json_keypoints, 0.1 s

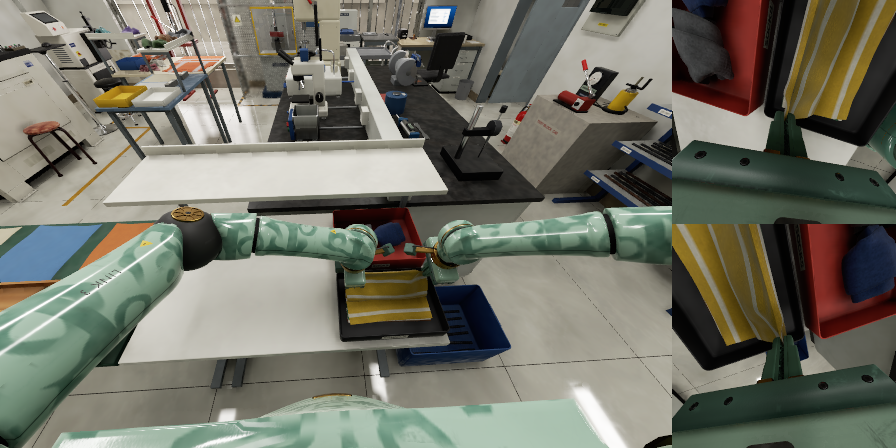R 430 -283 114, 24 -2 -97, 97 0 24, 3. L 431 -63 115, 24 -1 -97, -97 0 -24, 3. Base. Head -3 48. Camera 112 -5 686, 67 -3 -74, -5 -100 0
{"right": {"points": [402.0, -280.7, 230.8, 419.3, -283.1, 111.5, 441.5, -283.1, 116.9]}, "left": {"points": [401.7, -61.6, 231.8, 419.4, -63.3, 112.5, 441.9, -63.3, 118.1]}, "base": [0.0, 0.0, 0.000], "head": [-0.051, 0.836]}

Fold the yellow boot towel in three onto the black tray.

{"right": {"points": [406.7, -279.9, 231.5, 421.6, -283.3, 111.8, 446.3, -283.3, 117.6]}, "left": {"points": [406.5, -61.0, 231.8, 420.6, -62.6, 112.0, 446.0, -62.6, 117.8]}, "head": [-0.054, 0.838]}
